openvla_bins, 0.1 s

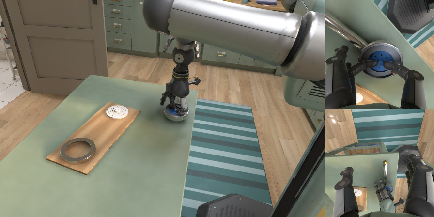R 85 -261 1079, -5 82 56, 98 14 -12, 126, tips 0 -75 145, 23 74 147, 0 74 147, -23 74 147. L 54 11 942, -7 83 55, 45 52 -73, 11, tips 0 17 129, 23 -78 145, 0 -12 131, -23 -79 144. Base. Camera 1364, 6 -82 -56

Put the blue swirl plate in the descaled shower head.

128 128 128 128 128 128 255 128 128 128 128 128 128 128 128 128 128 128 128 128 128 128 128 128 128 34 128 131 128 128 125 127 128 125 128 128 125 127 128 128 128
